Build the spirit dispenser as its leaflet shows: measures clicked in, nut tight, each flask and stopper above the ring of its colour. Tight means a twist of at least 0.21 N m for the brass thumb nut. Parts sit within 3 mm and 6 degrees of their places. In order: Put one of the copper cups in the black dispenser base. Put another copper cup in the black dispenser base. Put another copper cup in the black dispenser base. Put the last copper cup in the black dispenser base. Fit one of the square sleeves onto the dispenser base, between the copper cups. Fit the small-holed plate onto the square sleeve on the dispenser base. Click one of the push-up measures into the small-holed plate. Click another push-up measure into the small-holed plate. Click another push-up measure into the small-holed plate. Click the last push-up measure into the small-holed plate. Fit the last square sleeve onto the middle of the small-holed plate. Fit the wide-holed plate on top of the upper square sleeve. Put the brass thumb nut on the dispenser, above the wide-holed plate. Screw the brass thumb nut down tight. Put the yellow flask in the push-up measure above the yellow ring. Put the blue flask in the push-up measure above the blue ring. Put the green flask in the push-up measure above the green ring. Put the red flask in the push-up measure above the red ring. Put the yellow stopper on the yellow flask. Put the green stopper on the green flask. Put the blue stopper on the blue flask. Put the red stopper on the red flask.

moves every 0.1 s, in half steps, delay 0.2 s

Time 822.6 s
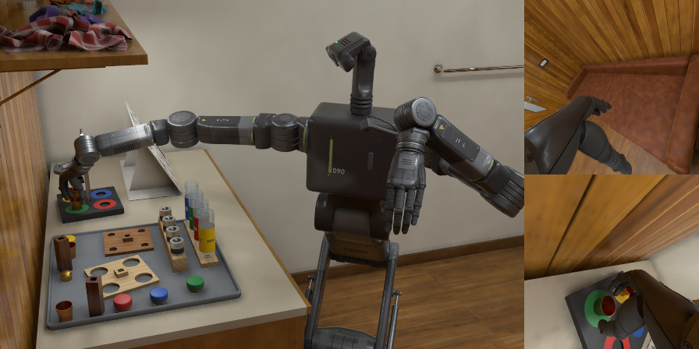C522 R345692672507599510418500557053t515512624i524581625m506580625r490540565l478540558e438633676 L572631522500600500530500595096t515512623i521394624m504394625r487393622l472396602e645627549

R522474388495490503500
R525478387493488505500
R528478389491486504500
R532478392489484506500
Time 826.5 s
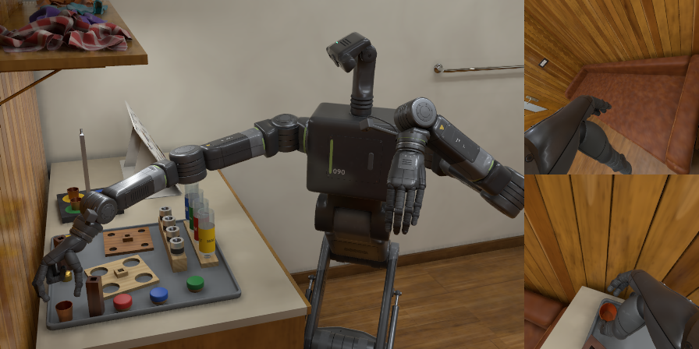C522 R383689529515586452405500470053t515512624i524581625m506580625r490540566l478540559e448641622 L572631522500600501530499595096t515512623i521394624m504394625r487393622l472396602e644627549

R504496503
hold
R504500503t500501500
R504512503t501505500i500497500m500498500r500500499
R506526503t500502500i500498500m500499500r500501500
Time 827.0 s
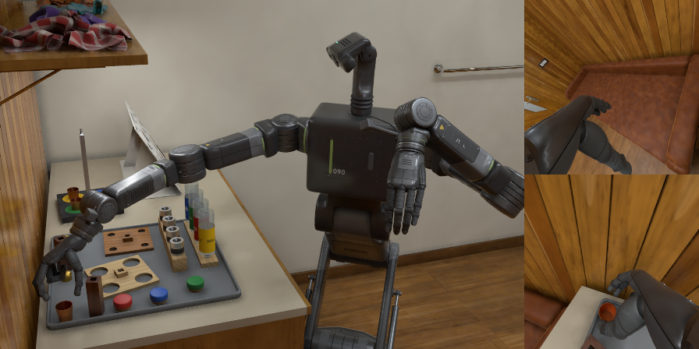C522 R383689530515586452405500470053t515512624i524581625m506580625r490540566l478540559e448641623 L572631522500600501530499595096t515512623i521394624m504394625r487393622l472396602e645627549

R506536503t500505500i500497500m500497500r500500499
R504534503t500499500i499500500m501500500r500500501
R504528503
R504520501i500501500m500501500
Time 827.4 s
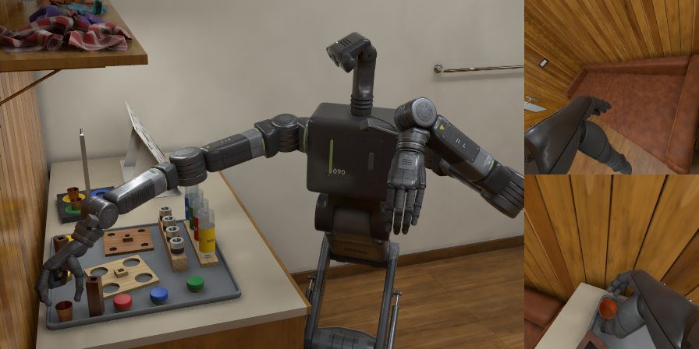C522 R383694530515586452405500470048t515515624i524579625m506579625r490540566l478540559e449644622 L572631522500600501530500595096t515512623i521394624m504394625r487393622l472396602e645627549

R504508501
hold
Rr500500499
hold
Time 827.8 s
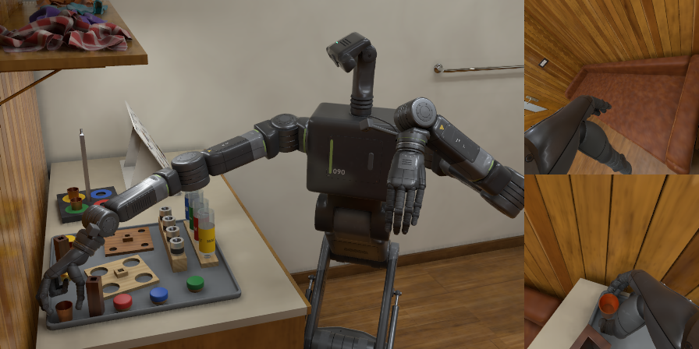C522 R383699530515586452405500470050t515514624i524579625m506579625r490540567l478540559e450646620 L572631522500600501530499595096t515512623i521394624m504394625r487393622l472396602e645627549

hold
Rt500505500i500495500m500495500
hold
Rt500505500i500495500m500495500
R504496503t500504500i500495500m500495500
Rt500504500i500495500m500495500
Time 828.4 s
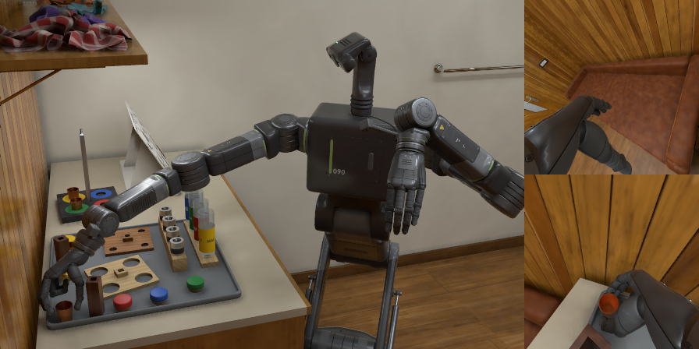C522 R383699530515586452405500470042t515518625i524575625m506575625r490540566l478540559e450646620 L572631522500600501530500595096t515512623i521394624m504394625r487393622l472396602e645627549

Rt500504500i500495500m500495500
Rt500504500i500495500m500495500
Rt500501500i500499500m501500500
Rt500507499i499497499m500498499
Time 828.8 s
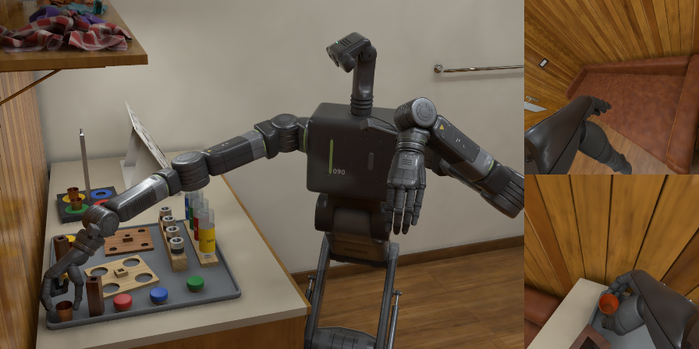C522 R383699530515586452405500470033t515522625i524570626m506569625r490540566l478540559e450646620 L572631522500600501530499595096t515512623i521394624m504394625r487393622l472396602e645627549

Rt501513497i499495498m500496498r500500497l501500498
Rt501516496i499493498m499494498
Rt501514497r500500497l501501497
Rt501514497i499492499m500493498r500500497
Rl500500498
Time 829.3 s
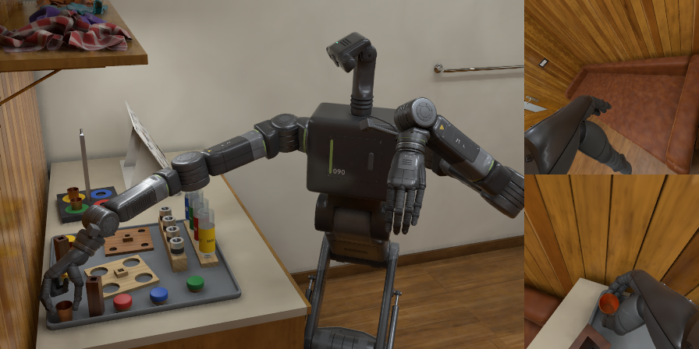C522 R383699530515586452405500470030t515524624i524569625m506569625r490540563l479540557e450646620 L572631522500600501530499595096t515512623i521394624m504394625r487393622l472396602e645627549

Rr500500497l500500498
hold
Ri499492498r500501497l500501498
R504492503
R504472503
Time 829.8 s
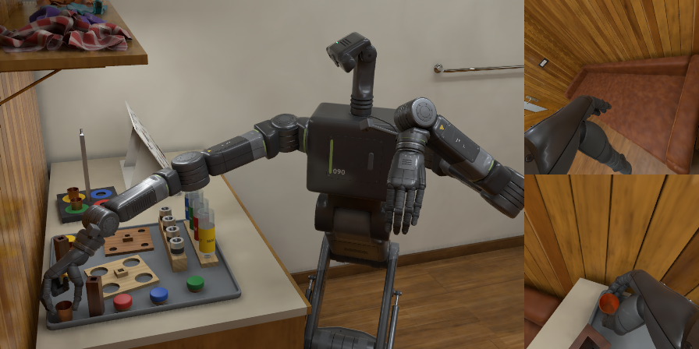C522 R383699530515586452405500470030t515524624i524569626m506569625r490540560l479540554e450646620 L572631522500600501530499595096t515512623i521394624m504394625r487393622l472396602e645627549

R501448508r500501498l500501498e482468521
R498434534500506500500e463458560
R496436564500512500500
R498442589500520500500r499501499
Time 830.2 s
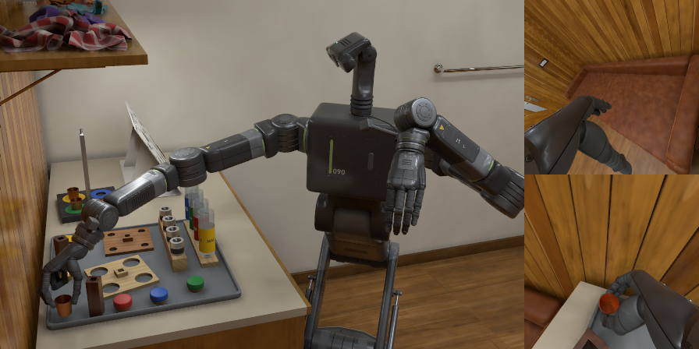C522 R383693531515586452405500470030t515524624i524569626m506569625r490541557l478542552e448643623 L572631522500600501530499595096t515512623i521394624m504394625r487393622l472396602e645627549

R503444596500526500500
R516438590500530500500
R530426581500532500500
R541420562500528500500
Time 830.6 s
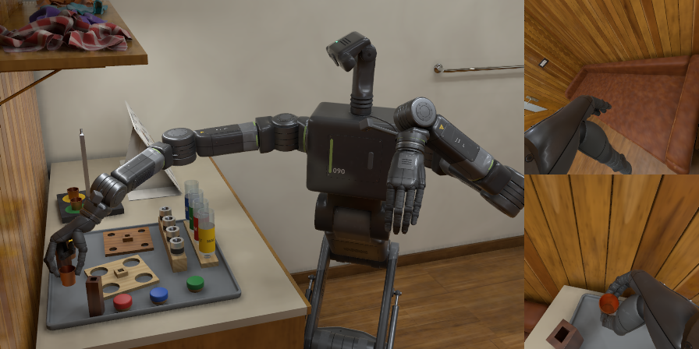C522 R382682548507586450401500485030t515524624i524569626m506569625r490542556l478542551e439636644 L572631523500600500530500595096t515512623i521394624m504394625r487393622l472396602e645627549

R546420549500522498500
R538434539500512498500
R524456533502506498500
R512476523
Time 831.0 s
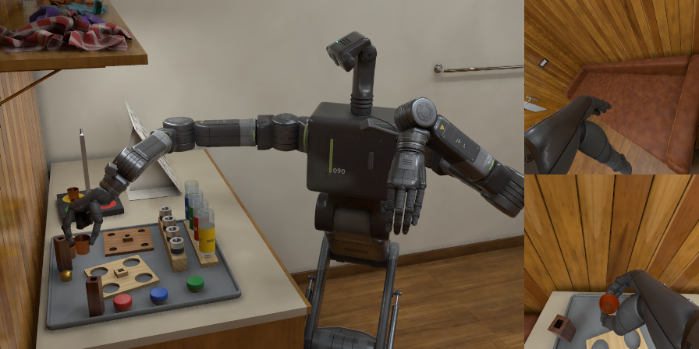C522 R390666561498586449400500503030t515524624i524569626m506569625r490542556l478542551e437631661 L572631522500600501530499595096t515512623i521394624m504394625r487393622l472396602e645627549

hold
hold
hold
hold
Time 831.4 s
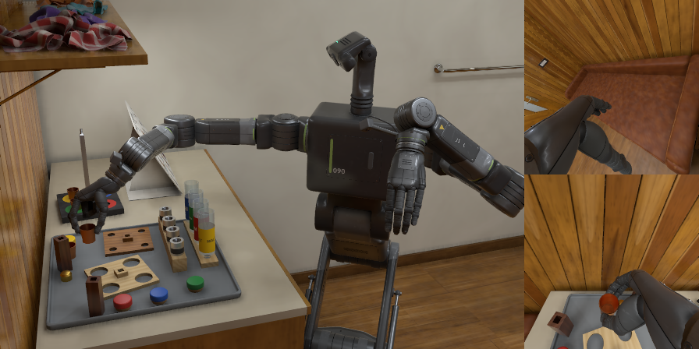C522 R391663563498587450400500504030t515524624i524569626m506569625r490542556l478542551e437630663 L572631522500600501530499595096t515512623i521394624m504394625r487393622l472396602e645627549

hold
hold
R502496500
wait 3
B500500498
B501501488
B503503472
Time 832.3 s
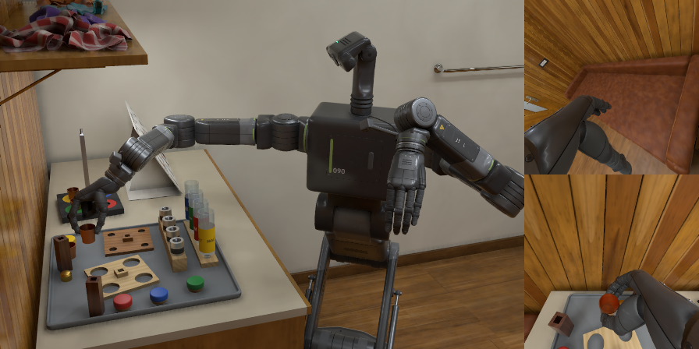C522 R391663563498587450400500504030t515524624i524569626m506569625r490542556l478542551e437630663 L572631522500600501530499595096t515512623i521394624m504394625r487393622l472396602e645627549

B504504456
B505505443
B506506434
B506506428
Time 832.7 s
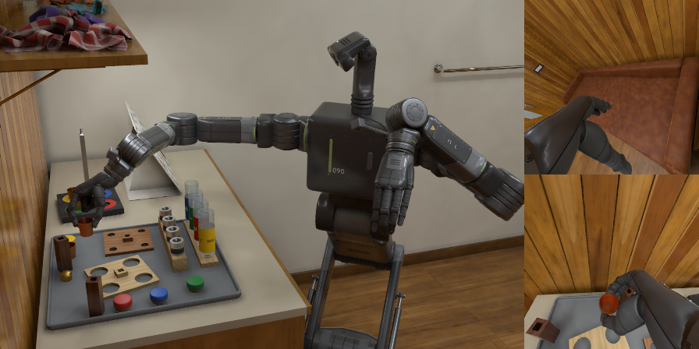C522 R386663575495587451401500511030t515524624i524569626m506569625r490542556l478542551e439630671 L564631522500600500537500593096t515512623i521394624m504394625r487393622l472396602e638627543

B506506426
B506506430
B506506437
B505504450
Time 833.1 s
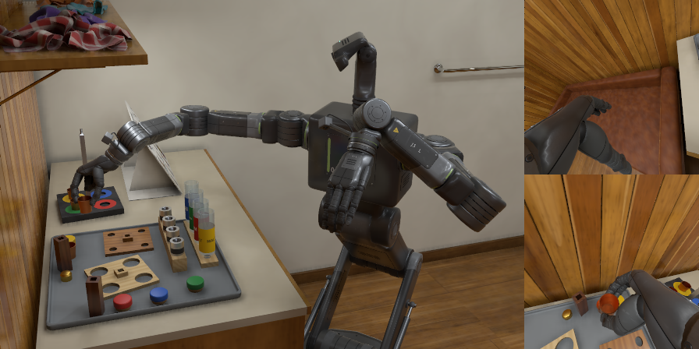C522 R376663610485587452405500531030t515524624i524569626m506569625r490542556l478542551e447630695 L540631523500600501554499584096t515512623i521394624m504394625r487393622l472396602e617627530

B503503464
B501502481
hold
R504494501
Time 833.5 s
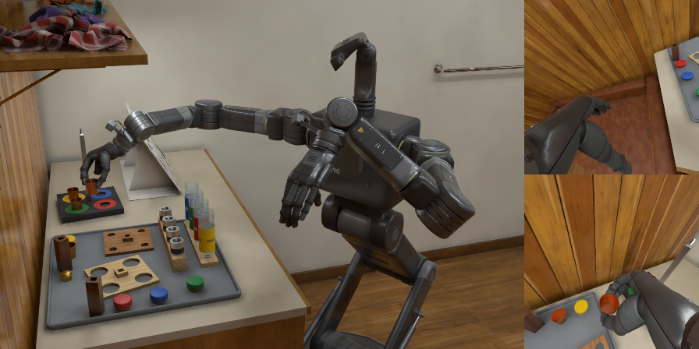C522 R373663638478587455410500545030t515524624i524569626m506569625r490542556l478542551e456630711 L522631527500600501566499575096t515512623i521394624m504394625r487393622l472396602e599627522

hold
hold
R500498502500502500500
R496506509500508500500
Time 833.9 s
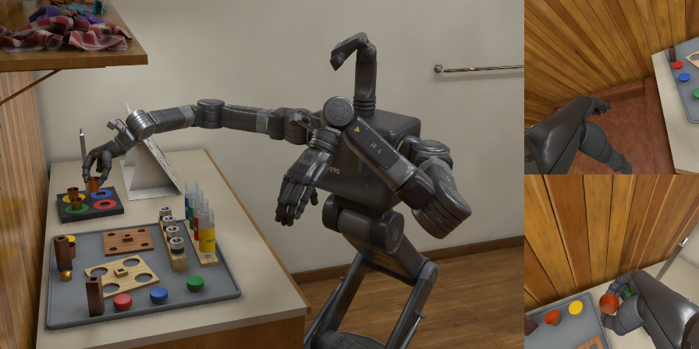C522 R373663641478587455411500546030t515524624i524569626m506569625r490542556l478542551e457630712 L521631528500600500567500574096t515512623i521394624m504394625r487393622l472396602e597627522

R490516519500518500500
R485528529500526500500
R483536537500534502500
R485540545500538502500
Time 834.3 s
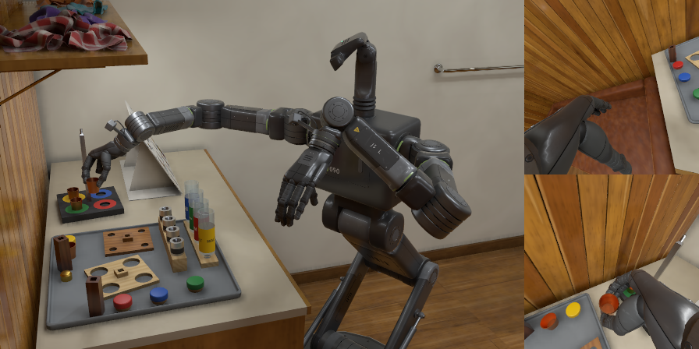C522 R372665643475587457414501551030t515524624i524569626m506569625r490542556l478542551e456630712 L521631528500600500567499574096t515512623i521394624m504394625r487393622l472396602e597627522

R490536548500538500500
R495534553500538500500
R500530558500538500500
R506526563500538502500
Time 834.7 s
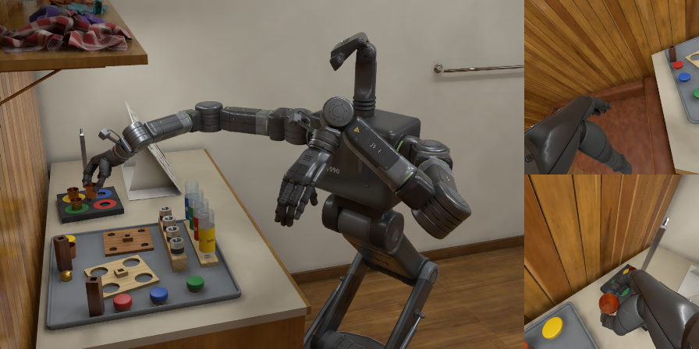C522 R368673651465587464429500570030t515524624i524569626m506569625r490542556l478542551e456632710 L520631528500600500567499574096t515512623i521394624m504394625r487393622l472396602e597627522

R509520566500538500500
R512518569500538500500
R509514574500538500500
R502512582502538500500
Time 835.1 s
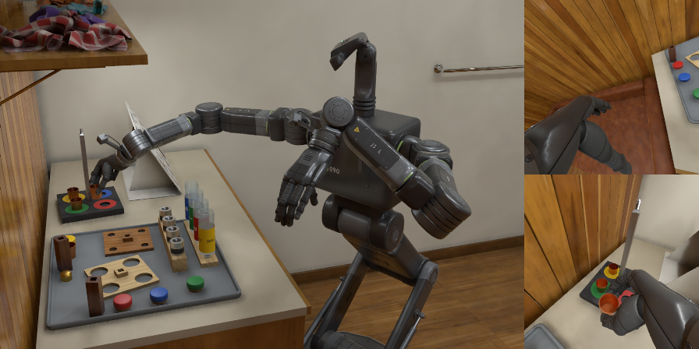C522 R368679664457586474450500586030t515524624i524569626m506569625r490542556l478542551e456634711 L521631528500600500567500574096t515512623i521394624m504394625r487393622l472396602e598627522

R496510588500538500500
R486514592500536500500
R475518597500534500500
R467520589500526500500e492502485
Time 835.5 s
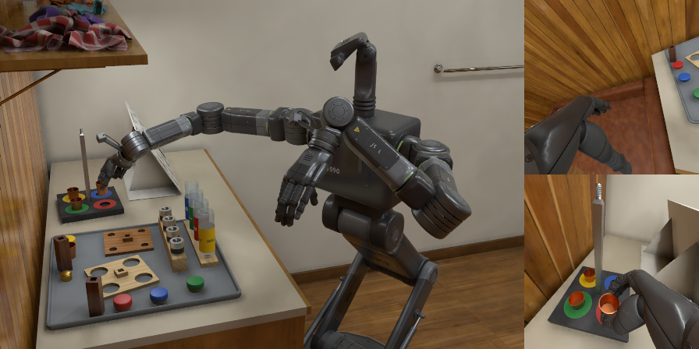C522 R368683680452586486474501596030t515524624i524569626m506569625r490542556l478542551e457634713 L521631528500600500567500574096t515512623i521394624m504394625r487393622l472396602e598627522

R465522579500520500500
R470520559502512501500
R480518536
R491510515
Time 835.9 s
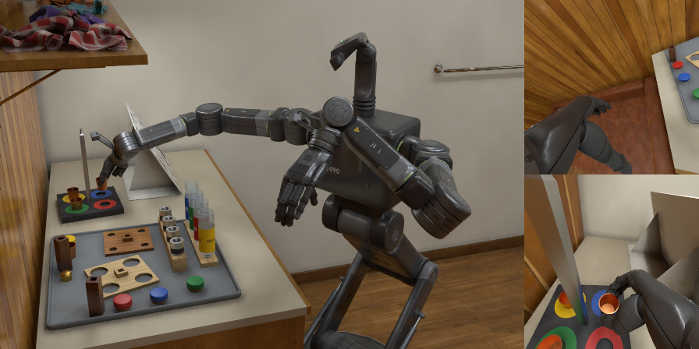C522 R361687699450587496493501600030t515524624i524569626m506569625r490542556l478542551e456635711 L520631528500600500567500574096t515512623i521394624m504394625r487393622l472396602e598627522

R499502504
R504498499
hold
hold
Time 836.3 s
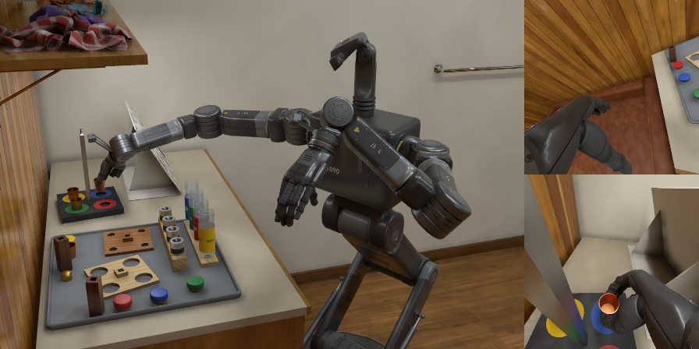C522 R358691704450586498495500600030t515524624i524569626m506569625r490542556l478542551e455636709 L521631528500600500567500574096t515512623i521394624m504394625r487393622l472396602e598627522

hold
R502502500500500498500
R502506500499500496500
R502510500499500496500
R502512501499500496500
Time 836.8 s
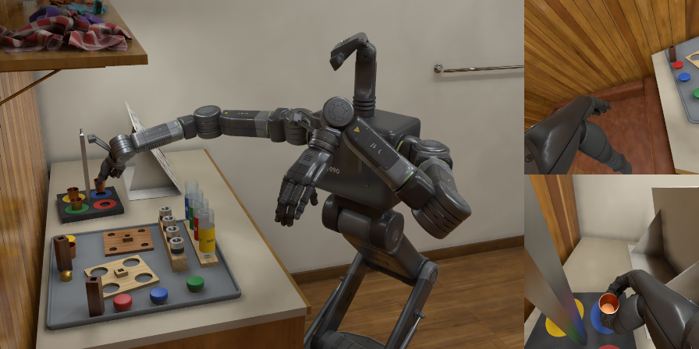C522 R358691704451587497495500600030t515524624i524569626m506569625r490542556l478542551e455636709 L521631528500600500567500574096t515512623i521394624m504394625r487393622l472396602e598627522

R502514501
R502512501
R504512499
R504510499
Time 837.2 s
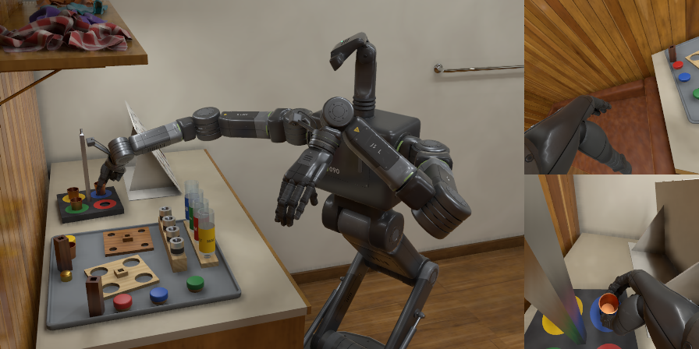C522 R358695704453588497495501600030t515524624i524569626m506569625r490542556l478542551e455637707 L521631528500600500567499574096t515512623i521394624m504394625r487393622l472396602e598627522

hold
hold
hold
Rt501511498i500494499m499495499r500501500
Rt500504500i500498500m500498500r500501500
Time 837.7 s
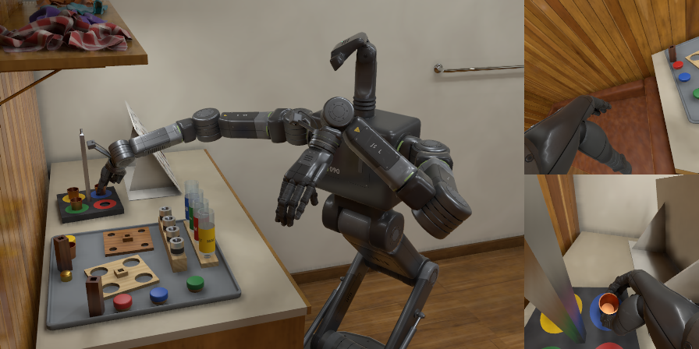C522 R358697704453588497495501600030t515523624i524569626m506569625r490543556l478542551e455638707 L521631528500600500567499574096t515512623i521394624m504394625r487393622l472396602e598627522

Rt500499500i500501500m500501500r500499500
Rt500499500i499501500r500499500
R502496500t500498500i499502500m500502500
R502494500t500498500i500503500m500503500
Rt500495500i500506500m500506500r500500501l500499501
Rt500492500i500510500m500509500r500498503l500500503
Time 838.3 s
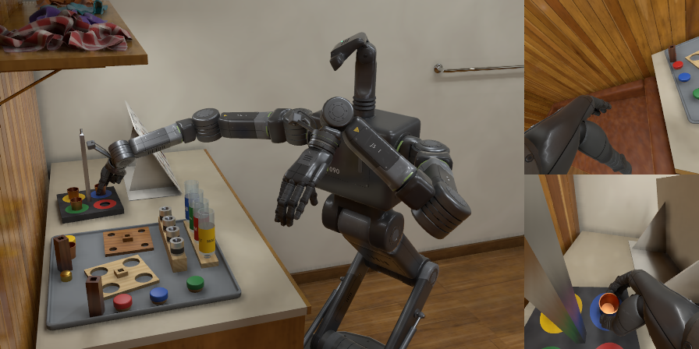C522 R358697704453588497495501600034t515521625i523571626m506571625r490542556l478542551e455638707 L520631528500600500567499574096t515512623i521394624m504394625r487393622l472396602e597627522

Rm500508500r500499506l500499504
Rr500499504l501498506
hold
Rr500500502l500500502
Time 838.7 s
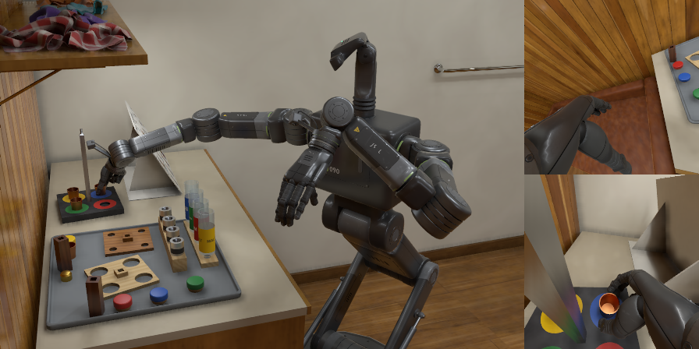C522 R358697704453588497495501600051t515514625i523580626m506580625r490540561l478541555e455638707 L521631528500600500567500574096t515512623i521394624m504394625r487393622l472396602e598627522

R504490501500498500500r500500502l500500502
R506468499r500500502
R508446490500494500500r500500502
R520440458500486500500r500500502l501499501
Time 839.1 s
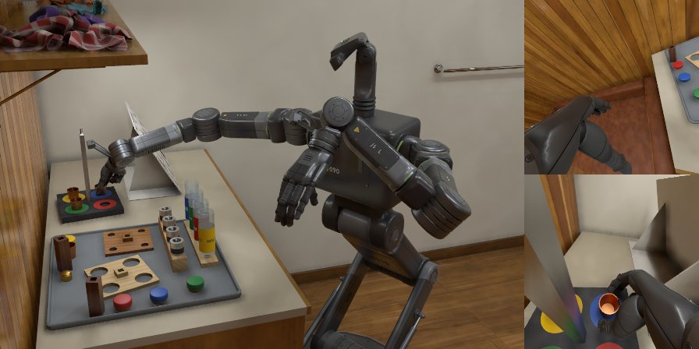C522 R358696704453588497494501600053t515513625i523581626m506581625r490540563l478540559e455638707 L521631528500600500567499574096t515512623i521394624m504394625r487393622l472396602e598627522

R535448425501476498500r500500502
R541458401501468498500
R539466395501464496500
R533474395501462496500e500488500
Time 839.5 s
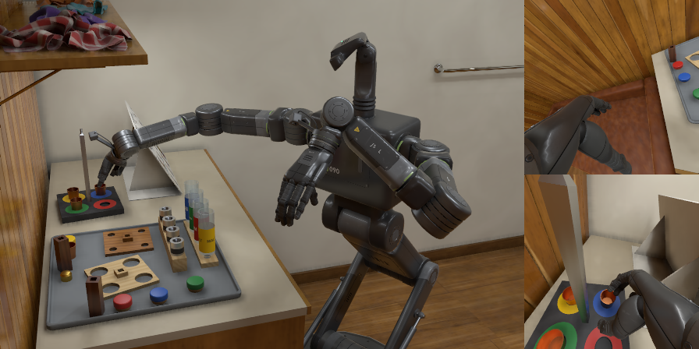C522 R363684691455589490480500598053t515513625i523581626m506581625r490540566l479539560e457634712 L521631528500600500567500574096t515512623i521394624m504394625r487393622l472396602e598627522

R528476392501460496500
R522476391501458496500
R516480395501458496500
R509480397501460498500
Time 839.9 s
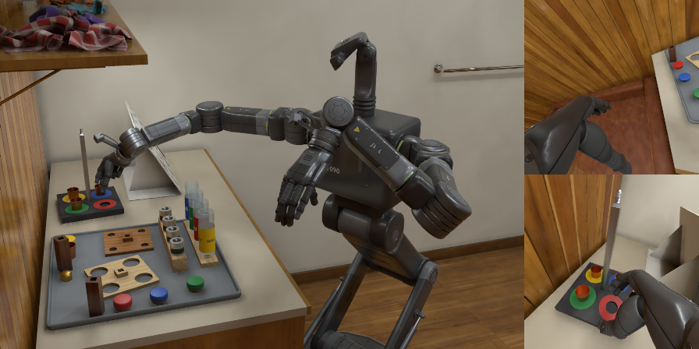C522 R369680671460590481457500590053t515513625i523581626m506581625r490540566l479539560e457633712 L521631528500600500567499574096t515512623i521394624m504394625r487393622l472396602e598627522

R503480400501460498500
R498482402501460498500
R491484401501458498500
R485486403503460497500e483496442
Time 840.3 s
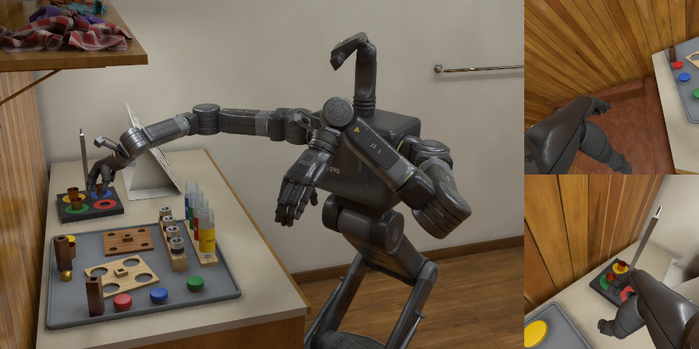C522 R370677648470591471431500572053t515513625i523581626m506581625r490540566l479539560e453633704 L521631528500600500567499574096t515512623i521394624m504394625r487393622l472396602e598627522

R479488402504460499500e483494434
R477494403504460499500
R476500405502460500500
R478508405502460500500
